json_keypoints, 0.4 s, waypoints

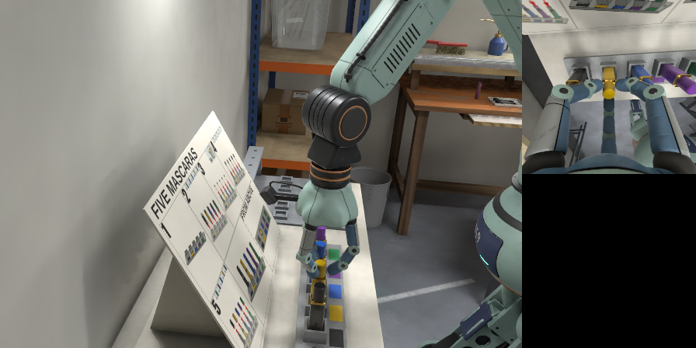R 408 279 96, 0 0 -100, -54 -84 0, 22, tips 0 -19 146, 17 10 146, -16 9 146. Base. Camera 430 977 559, 10 -91 -41, -99 -13 4
{"arm": {"points": [407.7, 279.1, 216.0, 419.0, 296.4, 96.0, 396.4, 260.9, 96.1], "thumb": [0.0, -18.7, 146.1], "index": [16.9, 9.9, 145.8], "middle": [-16.4, 9.3, 146.1]}, "base": [0.0, 0.0, 0.000]}

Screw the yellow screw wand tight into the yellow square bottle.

{"arm": {"points": [407.5, 279.1, 218.6, 415.4, 300.2, 98.5, 399.9, 257.1, 98.6], "thumb": [0.0, -20.3, 146.1], "index": [18.0, 11.0, 146.9], "middle": [-18.4, 10.3, 146.1]}, "base": [-0.1, 0.0, 0.000]}
